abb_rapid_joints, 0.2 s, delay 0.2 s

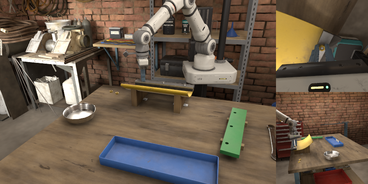R joints 45 34 87 0 59 -146, 480 -416 98, -1 0 -100, -98 -19 1, 16. Torso joints 421. Base. Camera 1567 -335 529, -90 -9 -43, -8 100 -4
MoveAbsJ [44.6,34.2,87.1,-0.3,58.9,-145.5], vmax, fine, tool0;
g_MoveTo 16.2;
Set_torso [421.2];
Set_base [0.0,0.0,0.0];

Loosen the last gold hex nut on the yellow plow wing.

MoveAbsJ [44.6,34.1,87.2,-0.2,58.8,-157.0], vmax, fine, tool0;
g_MoveTo 31.2;
